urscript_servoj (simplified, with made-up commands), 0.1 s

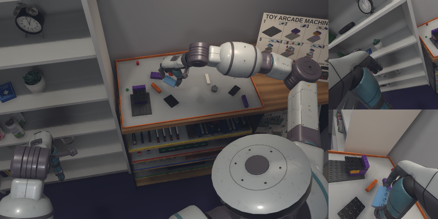R joints 129 47 -81 107 72 -68 36, 797 -107 99, 2 0 -100, 89 45 1, 36, tips 21 19 153, 21 96 154, 9 56 78. L joints 52 92 22 120 91 -90 31, 561 472 275, 0 0 -100, -100 0 0, 119, tips 21 14 152, 30 -130 154, 6 -130 154. Torso joints 268. Camera 28 340 1183, 49 -26 -83, -47 -88 0
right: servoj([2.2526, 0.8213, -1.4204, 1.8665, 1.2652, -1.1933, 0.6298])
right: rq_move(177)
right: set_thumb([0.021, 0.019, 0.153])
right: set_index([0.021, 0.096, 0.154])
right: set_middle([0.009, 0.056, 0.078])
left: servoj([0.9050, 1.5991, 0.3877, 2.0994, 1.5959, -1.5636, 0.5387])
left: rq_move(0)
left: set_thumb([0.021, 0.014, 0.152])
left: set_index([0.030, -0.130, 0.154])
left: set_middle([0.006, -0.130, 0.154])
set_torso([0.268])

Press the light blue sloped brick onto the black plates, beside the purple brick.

right: servoj([2.2351, 0.7641, -1.3928, 1.8045, 1.3594, -1.1471, 0.4446])
right: rq_move(209)
right: set_thumb([0.024, 0.054, 0.145])
right: set_index([0.026, 0.062, 0.147])
left: servoj([0.9059, 1.5966, 0.3882, 2.0993, 1.5955, -1.5649, 0.5386])
